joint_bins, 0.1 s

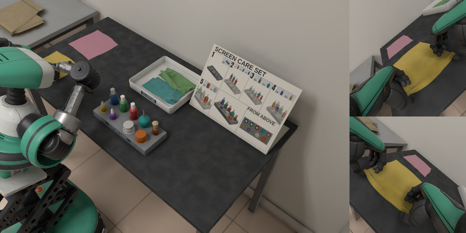R joints 137 -11 -92 102 70 -84 109, 397 231 16, 3 11 -99, 98 18 5, 31, tips 15 24 124, 21 68 125, 4 71 125, -12 66 121, -28 68 110. L joints 131 123 -90 134 100 -69 -2, 405 389 15, 1 -10 -99, -97 25 -4, 27, tips 15 -27 124, 21 -68 125, 4 -71 125, -13 -67 122, -27 -69 110. Torso joints 61. Base. Camera -169 -1016 1124, 52 41 -75, 62 -78 1

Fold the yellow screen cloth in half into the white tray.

128 128 128 128 128 128 128 34 129 130 128 128 127 128 128 128 128 128 128 128 128 127 129 128 128 128 128 128 129 128 60 128 128 128 128 129 128 128 129 128 128 128 128 128 128 128 128 128 128 128
